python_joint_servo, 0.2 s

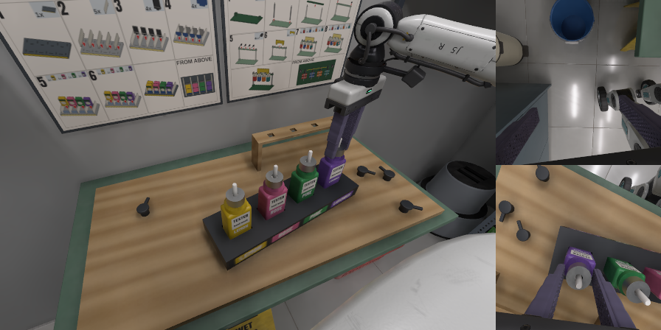R joints 124 80 -115 101 -83 97 -167, 400 -461 168, 0 1 -100, -12 99 1, 44. L joints 126 102 -122 143 -92 97 -137, 250 360 98, 0 0 -100, 0 -100 0, 128. Torso joints 391. Base. Head -32 42. Camera 141 -44 507, 63 -40 -67, -53 -85 0
right.servo_j([2.159, 1.401, -2.007, 1.755, -1.444, 1.695, -2.916])
right.gripper.move(0.044)
left.servo_j([2.197, 1.777, -2.132, 2.494, -1.600, 1.699, -2.391])
left.gripper.move(0.128)
torso.move(0.391)
base.move(0.000, 0.000, 0.000)
head.move(-0.559, 0.729)

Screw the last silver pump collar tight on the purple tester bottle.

right.servo_j([2.160, 1.401, -2.007, 1.756, -1.446, 1.697, -2.916])
